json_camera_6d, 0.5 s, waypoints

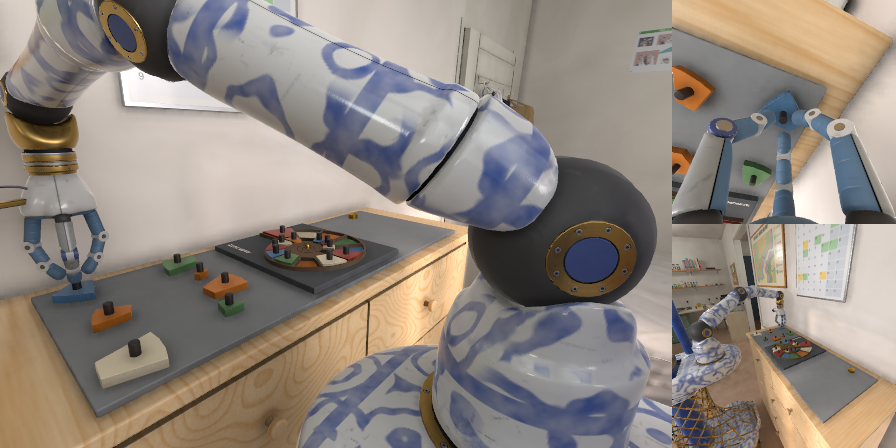R -405 70 524, -2 96 27, -63 -22 74, 23, tips 0 -20 146, 17 10 147, -17 10 147. Base. Camera 266, 2 -96 -27
{"arm": {"position": [-0.405, 0.070, 0.524], "rotation": [-0.775, 0.156, -0.613, -0.632, -0.220, 0.743], "gripper": 0.023, "thumb": [0.000, -0.020, 0.146], "index": [0.017, 0.010, 0.147], "middle": [-0.017, 0.010, 0.147]}, "base": [0.000, 0.000, 0.000]}

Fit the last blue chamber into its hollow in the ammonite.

{"arm": {"position": [-0.406, 0.085, 0.527], "rotation": [-0.775, 0.156, -0.613, -0.632, -0.221, 0.743], "gripper": 0.011, "thumb": [0.000, -0.013, 0.146], "index": [0.012, 0.006, 0.147], "middle": [-0.011, 0.006, 0.147]}, "base": [0.000, 0.000, 0.000]}
